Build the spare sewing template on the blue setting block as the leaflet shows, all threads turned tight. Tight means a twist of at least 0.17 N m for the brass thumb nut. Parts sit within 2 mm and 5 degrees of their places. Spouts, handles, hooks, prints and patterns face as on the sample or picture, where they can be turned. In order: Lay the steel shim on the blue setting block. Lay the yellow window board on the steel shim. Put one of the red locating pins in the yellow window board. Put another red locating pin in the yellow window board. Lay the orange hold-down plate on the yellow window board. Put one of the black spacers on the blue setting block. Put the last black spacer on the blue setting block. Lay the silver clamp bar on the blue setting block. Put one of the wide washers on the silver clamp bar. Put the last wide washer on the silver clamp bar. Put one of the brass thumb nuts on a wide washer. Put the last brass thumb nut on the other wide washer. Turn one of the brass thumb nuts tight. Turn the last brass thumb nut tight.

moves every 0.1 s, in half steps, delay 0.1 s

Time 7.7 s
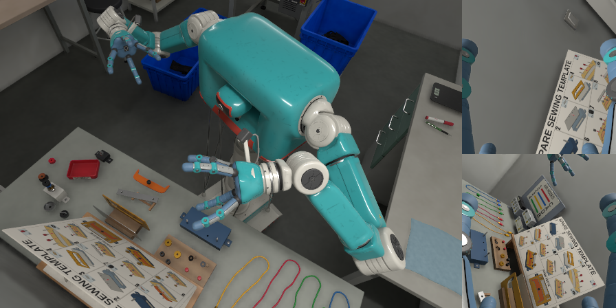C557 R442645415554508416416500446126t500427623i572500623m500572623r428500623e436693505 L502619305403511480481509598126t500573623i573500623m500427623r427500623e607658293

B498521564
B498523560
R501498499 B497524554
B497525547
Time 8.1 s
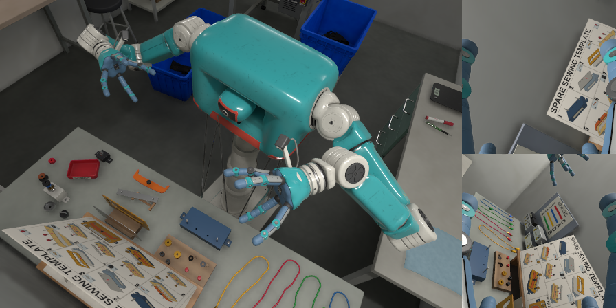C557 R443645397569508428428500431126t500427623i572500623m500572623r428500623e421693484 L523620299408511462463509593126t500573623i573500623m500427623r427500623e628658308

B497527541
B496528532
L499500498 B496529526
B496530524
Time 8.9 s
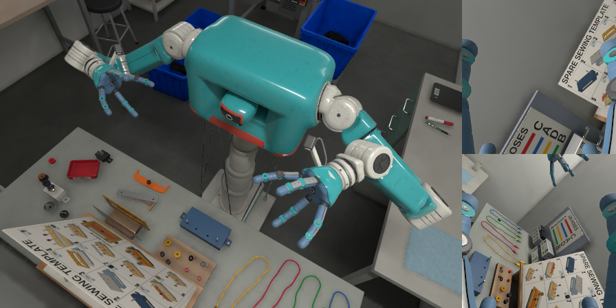C557 R446645386577508436436500423126t500427623i572500623m500572623r428500623e414693470 L536620299413511452453509588126t500573623i573500623m500427623r427500623e639658319

hold
hold
hold
hold
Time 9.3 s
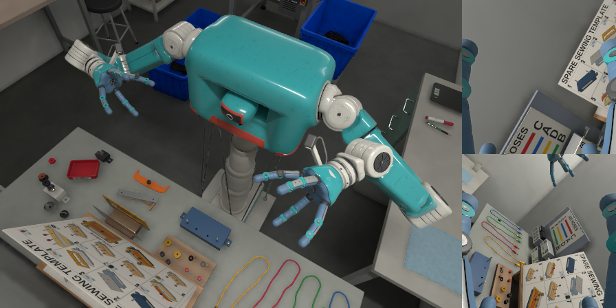C557 R446645386577508436436500423126t500427623i572500623m500572623r428500623e413693470 L536620299413511452452509587126t500573623i573500623m500427623r427500623e639658319

hold
hold
hold
B500500500 E500509
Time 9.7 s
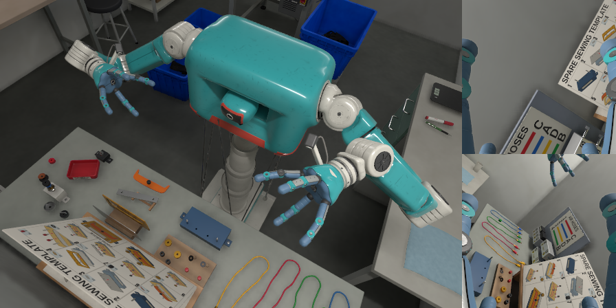C557 R446645387577508437436500423126t500427623i572500623m500572623r428500623e413693470 L536619299413511451452509587126t500573623i573500623m500427623r427500623e640658320

E499531
E497560
E496579
E497578
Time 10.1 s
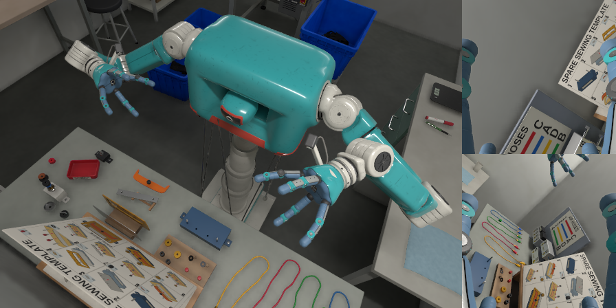C557 R446645386577508437436500423126t500427623i572500623m500572623r428500623e413693470 L537619299413511451452509587126t500573623i573500623m500427623r427500623e640658320

E498554
hold
hold
hold
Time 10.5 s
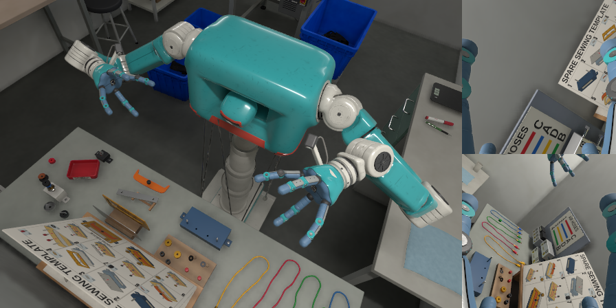C557 R446645386577508437436500423126t500427623i572500623m500572623r428500623e413693470 L537620299413511451452509587126t500573623i573500623m500427623r427500623e640658320

hold
hold
hold
hold
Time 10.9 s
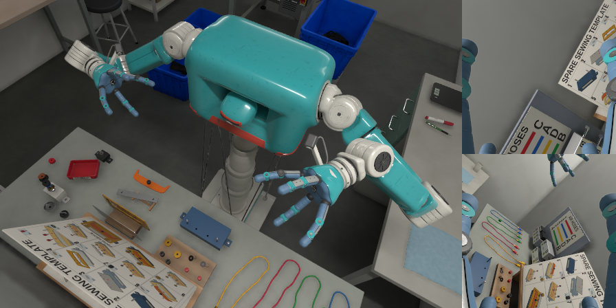C557 R446645386577508437436500423126t500427623i572500623m500572623r428500623e413693470 L537620299413511451452509587126t500573623i573500623m500427623r427500623e640658320

L500498503
L496500505503504500500
L491504511508508501500
L487508517511510502500e500500500
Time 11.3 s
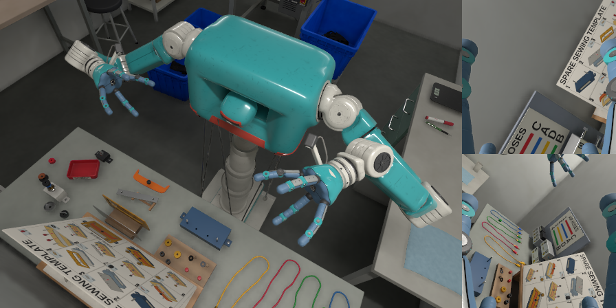C557 R446645386577508437436500423126t500427623i572500623m500572623r428500623e413693470 L535620300412512454455506589126t500573623i573500623m500427623r427500623e639659319

L483510525514514502500e503496500
L481512531520518503500e500496500
L477512536525522504500e498502497
L473512542529524506500e498500497
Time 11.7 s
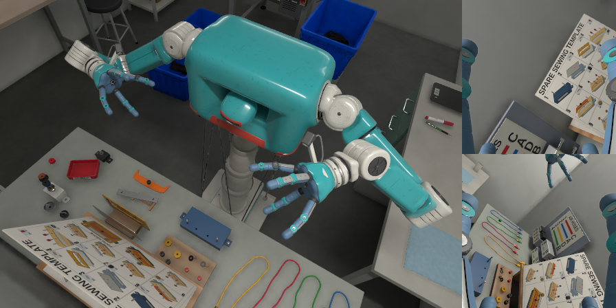C557 R446645386577508437436500423126t500427623i572500623m500572623r428500623e413693470 L531623307407516468466492594126t500573623i573500623m500427623r427500623e639658319

L474512549533526508500e499500498
L476510552539528509500e497498500
L478508555546530509500e496500498
L480502554550530511500e496502498
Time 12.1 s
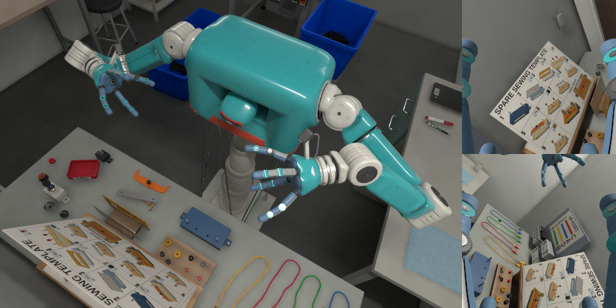C557 R446645386577508437436500423126t500427623i572500623m500572623r428500623e413693470 L525626318402516493487463592126t500573623i573500623m500427623r427500623e638658319

L482496553554530510500e495500496
L483488552560528511500e496500495
L486482545565526512500e495496496
L489476535571524513500e495500496
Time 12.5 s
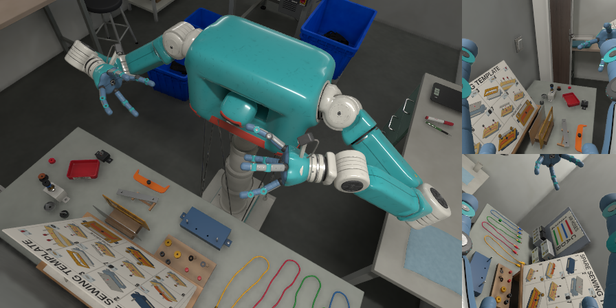C557 R446645386577508437436500423126t500427623i572500623m500572623r428500623e413693470 L522624329402505518509427568126t500573623i573500623m500427623r427500623e637657318

L491472521575520512500e495504496
L490472507579516510500e495502496
L490472493582512507500e495498496
L488476477586508507500e498500497
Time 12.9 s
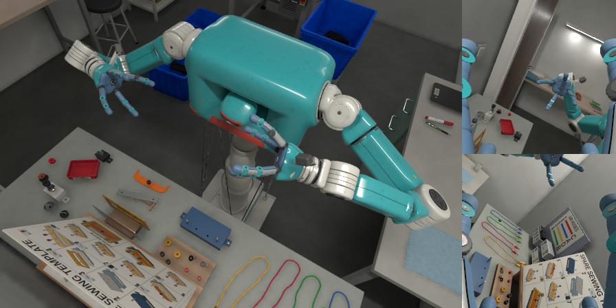C557 R446645386577508437436500423126t500427623i572500623m500572623r428500623e413693470 L519618331405483527521403514126t500573623i573500623m500427623r427500623e636657317

L485484462590504504500e495500496
L482496449592500500500
L481512437592494497500
L480530428591490493500
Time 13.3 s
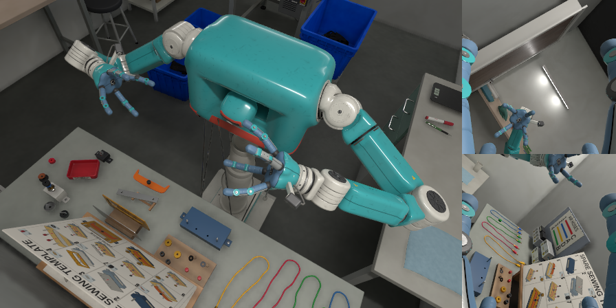C557 R446645386577508437436500423126t500427623i572500623m500572623r428500623e413693470 L516617320405469510522416450126t500573623i573500623m500427623r427500623e635657316

L479548424592486487500e495498496
L482566424593484485500e495498496
L484588427592482480500e498498497
L491602437587478477500e496498498
